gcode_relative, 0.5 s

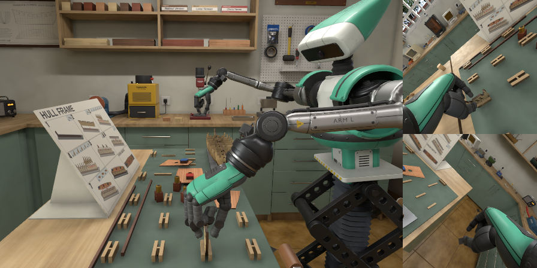R 547 -439 173, 0 0 -100, 96 29 0, 4, tips 15 33 124, 16 61 125, 6 44 74, -10 40 66, -21 39 60. L 467 512 64, 0 0 -100, -99 -12 0, 4, tips 15 -33 124, 16 -61 126, 6 -43 74, -10 -40 66, -22 -39 60. Base. Camera 442 970 335, 8 -98 -19, -100 -8 1

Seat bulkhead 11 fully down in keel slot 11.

T1 G91 G1 X0.0 Y0.0 Z0.0 A0.0 B0.0 C0.0 S4.0
T2 G91 G1 X0.2 Y0.1 Z-3.8 A0.0 B0.0 C0.0 S0.0
T2 M100 (thumb) -0.7 -3.5 -0.1
T2 M100 (index) 1.1 6.0 0.0
